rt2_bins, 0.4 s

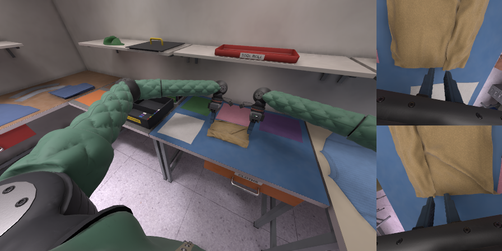R 777 -73 810, -37 1 -93, 93 -3 -37, 20. L 782 154 810, -37 1 -93, -93 3 37, 20. Base. Camera 142 35 1323, 69 31 -66, 41 -91 0

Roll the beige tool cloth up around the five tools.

0 160 130 128 126 89 128 208 159 126 128 128 89 128 208 128 128 128
